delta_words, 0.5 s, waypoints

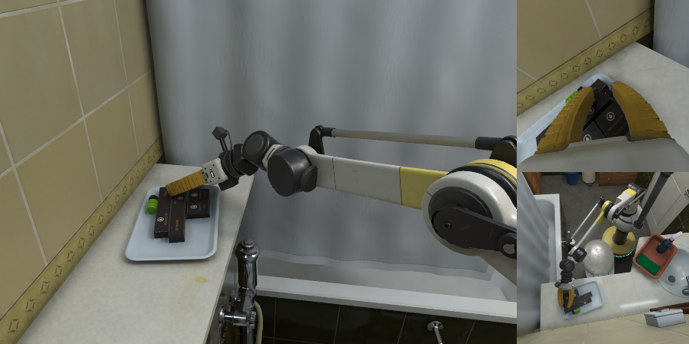R -193 509 828, -81 52 28, 44 20 88, 36. Camera 540, 0 49 87, 100 -1 0

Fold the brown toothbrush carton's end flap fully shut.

R down 4 tipaway 0 close 2
